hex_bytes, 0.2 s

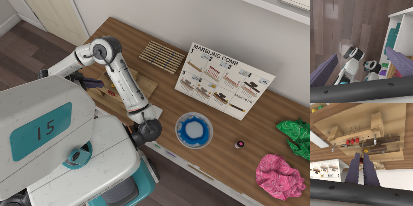R -279 826 458, 57 76 33, -50 0 87, 11. L -589 776 192, 0 100 0, 24 1 97, 128. Base. Camera 993, 0 92 39, 100 0 0

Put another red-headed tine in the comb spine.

82C7F583B800800800F0C800800800800800800000800800800
